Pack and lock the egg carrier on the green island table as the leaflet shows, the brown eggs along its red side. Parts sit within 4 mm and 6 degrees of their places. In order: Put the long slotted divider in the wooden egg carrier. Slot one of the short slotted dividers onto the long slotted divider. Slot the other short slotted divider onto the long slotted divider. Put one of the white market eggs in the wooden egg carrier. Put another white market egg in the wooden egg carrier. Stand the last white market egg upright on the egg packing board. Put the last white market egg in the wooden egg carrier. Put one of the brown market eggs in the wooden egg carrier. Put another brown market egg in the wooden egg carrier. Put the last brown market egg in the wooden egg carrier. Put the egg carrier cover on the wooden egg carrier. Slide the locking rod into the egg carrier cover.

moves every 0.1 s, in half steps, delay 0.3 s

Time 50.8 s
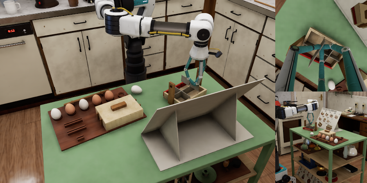C537 R562665477500600501419500441000t500495699i503504699m496504698e474591492

R501510502
R501508502
R501508504
hold
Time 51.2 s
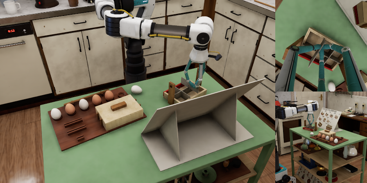C537 R562668477500600501419500441000t500495699i503504699m496504698e474592492

hold
hold
R499504503
R499510503
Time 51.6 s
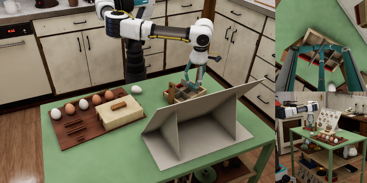C537 R562669477500600501419500441000t500495699i503504699m496504698e475593492

R501518502
R501522502
R501522504
R501518504
R501510504
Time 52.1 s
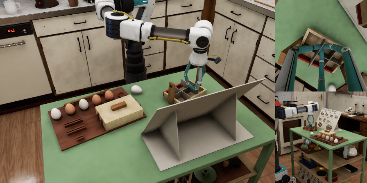C537 R562672477499600501419500441000t500495699i503504699m496504698e474594492

hold
hold
hold
Rt500515494i482488491m517489491
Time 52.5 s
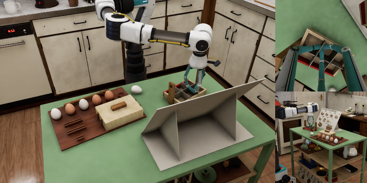C537 R562675477500600501419500441000t500495699i503504699m496504698e475596492

Rt500499500i500500501m500500501
Ri501500500m499500500
Rt500499500i501501500m499500500
Rt500499499i501500499m499500499
Rt500498499i502501499m498501499
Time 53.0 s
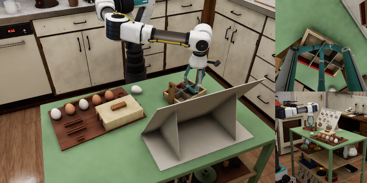C537 R562675477500600501419500441000t500493699i504505699m496505699e475596492

Rt500491500i508503500m491504500
Rt500489501i510504500m489504501
Rt500493501m492503501
hold
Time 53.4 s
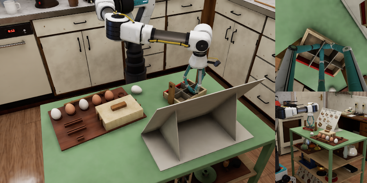C537 R562675477500600501419500441007t500490698i507506699m493506698e475596492

R501492502i503501500
R501480502i503500501
R498454501
R494426502
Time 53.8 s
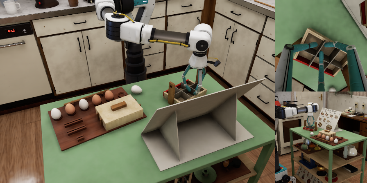C537 R562675477500600501419500441024t500481699i515510699m484510699e475596492

R479402500500498500500i499500500
R460390500499496498500
R434396496497496499500
R408414494497494497500
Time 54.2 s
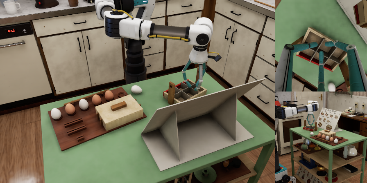C537 R561666477500600501419500441026t500481699i518510700m483510699e474593492

R384444493495494497500e379472495
R371472491494492496500
R367492492495492497500
R367504490497492497500
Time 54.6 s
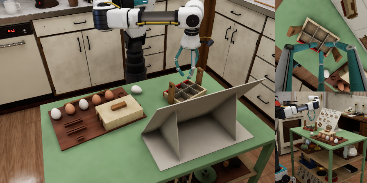C537 R549649476502600499421501438026t500481699i517510700m483510699e463584491

R369512490497492497500
R367514490495492497500
R367514492495492497500
R367512492495492497500e370522548
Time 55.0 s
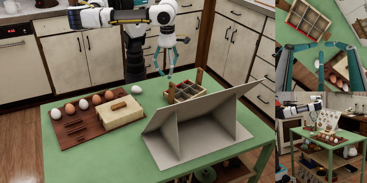C537 R522648473505600495425501434026t500481699i517510700m483510699e431584492

R367514492495492497500e372520558
R367512492495492497500
R367512492493492498500
R367512490493492498500
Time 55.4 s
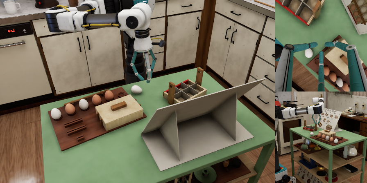C537 R501651471508599493428500431026t500481699i517510700m483510699e413587498

R367514490493492498500
R367514490495492497500
R367514490495492497500
R367512490495492497500
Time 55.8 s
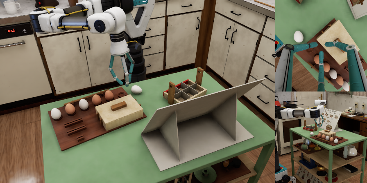C537 R474654468511599488432499427026t500481699i517510700m483510699e386593514

R367512490493492498500
R367512492493492498500
R374516492493492498500
R389522494493494498500
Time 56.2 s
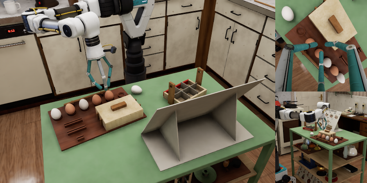C537 R453656466514598486435498424026t500481699i517510700m483510699e374597527

R417526495e472516557
R453530498e485514532
R483524499498498501500
R498512501
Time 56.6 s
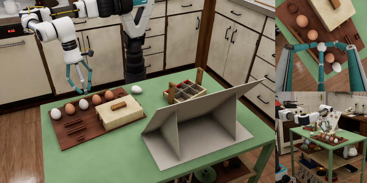C537 R429661464516597483439496421026t500481699i517510700m483510699e363601546

hold
hold
hold
R501504502501500497500t500497500i503501500m497501500
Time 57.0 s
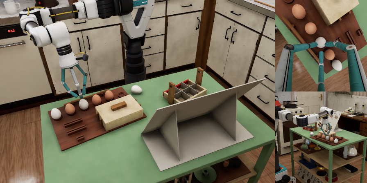C537 R427664463516597482440495420026t500481699i517510700m483510699e362602548

R500508500501500496500t500491500i508504500m492504500
R500514500500502494500t500490500i508505500m492505500
R502516499m494503500
R504518499
R506520498
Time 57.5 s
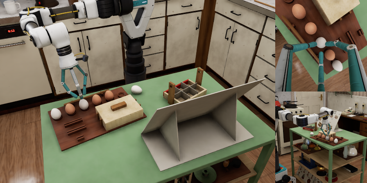C537 R427665463517597483440496420034t500476699i520511700m480512699e362602548

R506520498
R506518500
R506516500
R506514500
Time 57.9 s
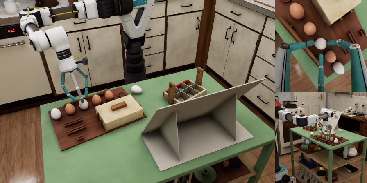C537 R427669463519597482439498421047t500470699i525515700m474515699e362602548

hold
R501504502
hold
R501498502
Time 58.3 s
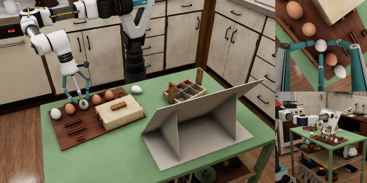C537 R428672462519597482439498421047t500470699i525515700m474515699e362602548

hold
hold
hold
Rt500505500i495497500m505498500
Rt500511500i490494500m509495500
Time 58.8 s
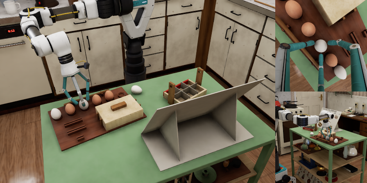C537 R428673462519597482439498421047t500470699i525515700m474515699e363602548

Rt500512500i489494500m510494500
Rt500501500i499499500m505497500
Rt500505498i492495497m506497498
Rt500511496i485490494m512493495
Ri486491494
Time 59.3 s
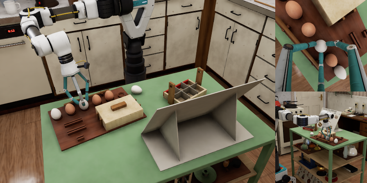C537 R428673462519597482439498421033t500477700i520512701m480511700e363602548

Rt500510497i487492495
R501490504
R501478504
R507454502
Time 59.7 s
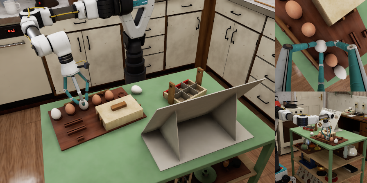C537 R428673462519597482439498421031t500478699i519511699m481511699e363602548

R516426503500502500500
R540412506503510501500
R572414508506522504500
R604430511508530506500e543478417
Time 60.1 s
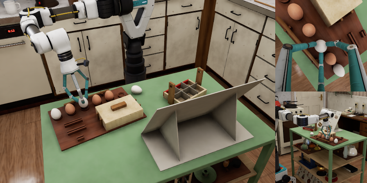C537 R429668462519597482439498421031t500478699i519511699m481511699e363602548

R626452512508536506500e557474402
R633466514508540506500e568468396
R635474515509542508500t500511497i486490495m513492495e580464395
R637474515509542508500t500512496i484489494m515491494
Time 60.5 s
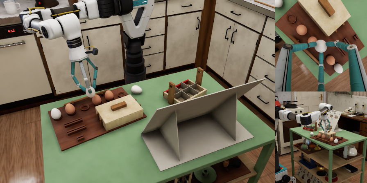C537 R442655463515598483429499430031t500478699i519511699m481511699e367600538

R637474515506542506500t500514496i482488493m517490494
R637474515504542507500m516490494
R637474515504542507500t500509498i487492496m510493497
R637476515504542507500
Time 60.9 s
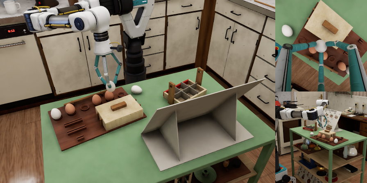C537 R465651465506599486413498450030t500478699i519511699m482511699e381593519

R635476515502542506500e632462434
R635474515500542506500m511493496
R637474515500542506500
R637476515501540508500
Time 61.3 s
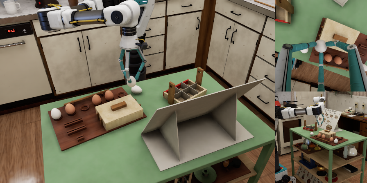C537 R489647468498599489403495474031t500478699i519511699m481511699e404587503

R637478515499540509500
R635476515497540509500
R636474517496542508500
R635484515496542508500e661468511
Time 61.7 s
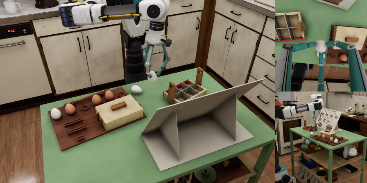C537 R513643470490599491400490500031t500477699i519511699m481511699e430581493

R635498515494540508500e661470524
R626524512494538508500e652492529
R609556511494532508500
R581584510496524506500t500511497i486491495m513492496
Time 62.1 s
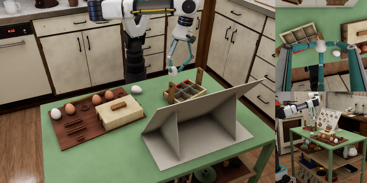C537 R540640473481598494406483528031t500477699i519511699m481511699e467574494

R551600507497514503500t500513496i484490494m515491495
R525588505496508499500t500514496i482488493m517490494
R509564503t500512497i485490495m514492495
R503538503t500509498i488492496m510493496
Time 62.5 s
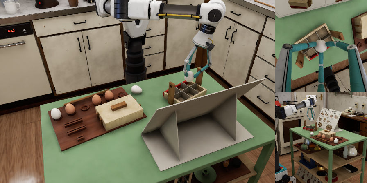C537 R555650474475597495412480543031t500478699i519511699m481511699e484578498

R501518502500500500500
hold
hold
hold
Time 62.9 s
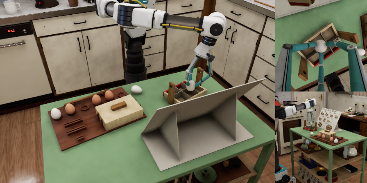C537 R557662474476597494413481546031t500478699i519511699m481511699e487584497

hold
R501504504
R501512504
R501526502498500501500
R503536501
R503538501498502501500
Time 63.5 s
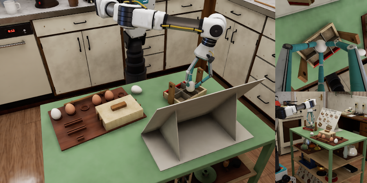C537 R557662474475597494413481546031t500477699i519511699m481511699e488585497

R503532501
R502522499
R503516501
hold
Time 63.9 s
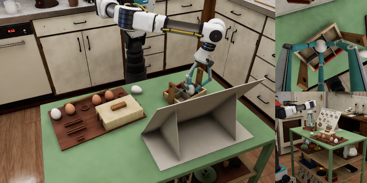C537 R557669474475597494413480546031t500477699i519511699m481511699e488588497

R501504504
hold
hold
hold
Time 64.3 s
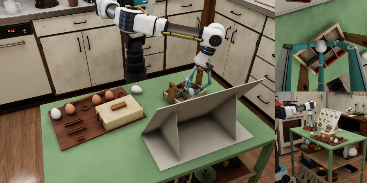C537 R558672474475597494414480547031t500478699i519511699m481511699e489590497

Rt500507498i491494497m508495498
Rt500502499i497498499m503498499
Rt500499500i501500500m499500500
Rt500499500i501501500m499501500
Rt500498500i501501500m499501500
Rt500498500i502501500m498501500
Rt500498500
Rt500498500
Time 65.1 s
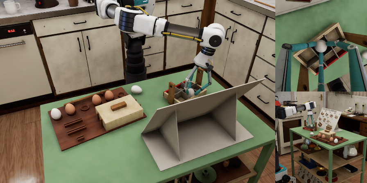C537 R558673474475597494414481547034t500476699i520512699m480512699e489590497

R501496502
R501484502
R499468503
R496440501500498500500i501501500
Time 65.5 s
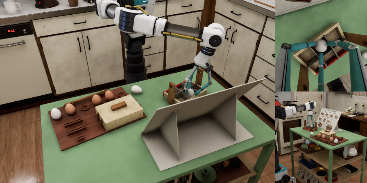C537 R558672474475597494414481547038t500474699i522513700m478513699e489590497

R488414502m499501500
R470394497502492499500t500500501
R448390494504488499500
R418406486508480498500
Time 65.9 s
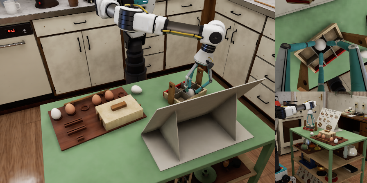C537 R557668474475597494413481546039t500473699i522513700m478513699e488588497

R394432484510476497500
R376464479511472496500
R369486479511470496500
R367500478511468496500e364506489
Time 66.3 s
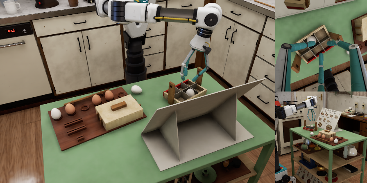C537 R549650472477597494410481540041t500473700i523514700m477513699e478578495

R367508480511468496500e363512498
R367510480511468494500e369516504
R367512480511468494500e371520512
R367512480509468495500
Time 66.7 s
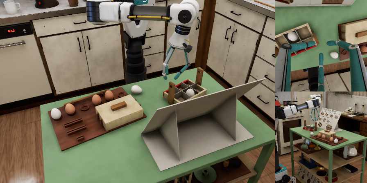C537 R526646468481598496404482521041t500473700i523514700m477513699e454577492

R367512480509468495500
R369512479509468495500
R369510479508468493500
R367512480508468493500
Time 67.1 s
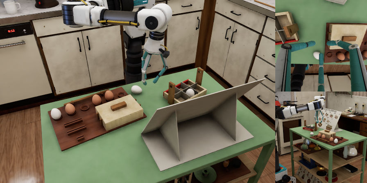C537 R503648464485599499401485500041t500473700i523514700m477513699e429580494

R367512478508468493500
R367512480506468494500
R367512480506468494500e418518552
R367510480506468494500
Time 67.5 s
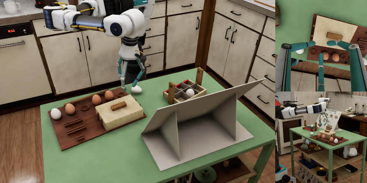C537 R479651459489599501403490480041t500473700i523514700m477513699e408585500

R367510480506468494500
R367512480506468492500
R367512478504468492500
R367510478504468492500
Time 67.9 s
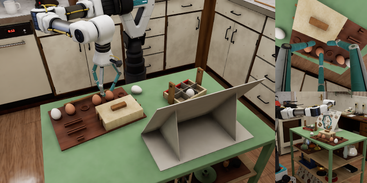C537 R452654455494600505409496458041t500473700i523514700m477513699e389590512

R367510480504468492500
R367512480504468492500
R370512481502468493500
R383516481502470493500
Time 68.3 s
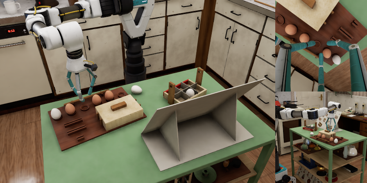C537 R431656451498600507418502443041t500473700i523514700m477514699e382593519

R401522486502474493500
R438528490
R472528497500492500500
R494520502
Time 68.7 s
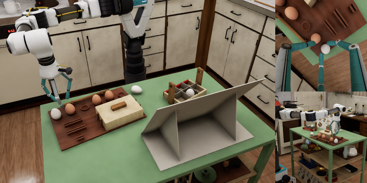C537 R408659447502600509431508428041t500473700i523514700m477514699e376596525

hold
hold
hold
R499502504499500496500
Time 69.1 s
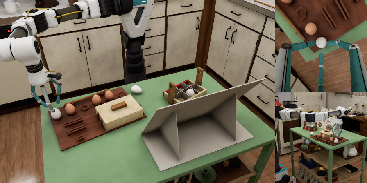C537 R400664445503599510437510423041t500473700i523514700m477514699e376597525

R497510505498500494500
R496526508498500494500
R500538506499500496500
R504538507
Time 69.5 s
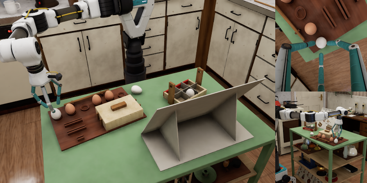C537 R400665445503599510437510423041t500473700i523514700m477514699e376597526

R504530505
R502516506
R501506504
hold
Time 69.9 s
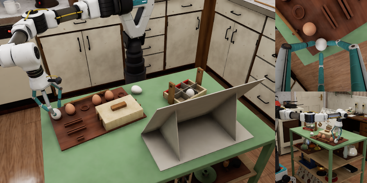C537 R400671446506599509437511423041t500473700i523514700m477514699e374599527

hold
hold
Rt500506500i495497500m504497500
Rt500512500i490494500m509495500
